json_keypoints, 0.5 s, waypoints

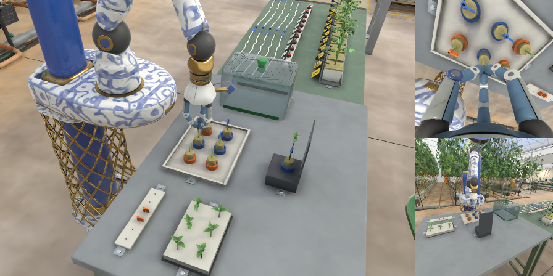R 371 -27 98, -1 -1 -100, 9 -100 1, 3, tips 0 -9 147, 8 5 147, -9 5 147. Base. Camera 726 -745 719, -32 69 -65, 90 43 3
{"arm": {"points": [371.6, -25.8, 217.6, 369.6, -15.3, 97.5, 371.6, -37.9, 97.6], "thumb": [0.0, -8.9, 146.5], "index": [7.9, 4.9, 146.5], "middle": [-8.8, 4.7, 146.6]}, "base": [0.0, 0.0, 0.000]}

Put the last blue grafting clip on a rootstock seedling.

{"arm": {"points": [369.6, -27.6, 211.4, 367.8, -18.4, 91.3, 369.6, -38.3, 91.4], "thumb": [0.0, -4.4, 144.5], "index": [1.9, 2.3, 143.5], "middle": [-2.2, 1.0, 142.7]}, "base": [0.1, 0.1, 0.000]}
